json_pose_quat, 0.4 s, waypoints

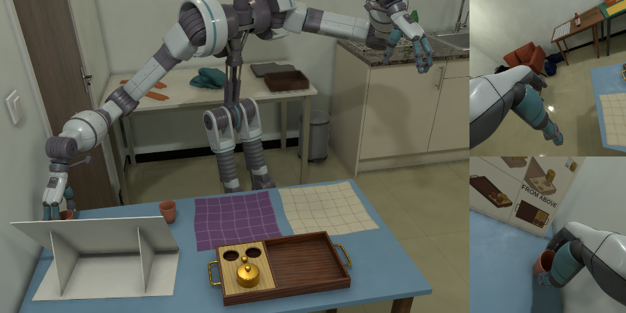R 139 -908 64, -1 1 -100, 64 -77 -1, 51, tips 22 18 153, 30 90 154, 5 88 154. L 689 190 506, 0 0 -100, -100 0 0, 119, tips 22 14 152, 30 -130 154, 6 -130 154. Base. Camera 1432 -1080 944, -70 51 -50, 60 80 -4
{"right": {"position": [0.139, -0.908, 0.064], "rotation": [0.005, -0.940, -0.341, 0.003], "gripper": 0.051, "thumb": [0.022, 0.018, 0.153], "index": [0.030, 0.090, 0.154], "middle": [0.005, 0.088, 0.154]}, "left": {"position": [0.689, 0.190, 0.506], "rotation": [0.000, -0.707, 0.708, 0.000], "gripper": 0.119, "thumb": [0.022, 0.014, 0.152], "index": [0.030, -0.130, 0.154], "middle": [0.006, -0.130, 0.154]}, "base": [0.000, 0.000, 0.000]}

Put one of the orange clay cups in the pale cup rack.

{"right": {"position": [0.147, -0.903, 0.096], "gripper": 0.036, "thumb": [0.023, 0.031, 0.152], "index": [0.029, 0.081, 0.153], "middle": [0.005, 0.083, 0.153]}}
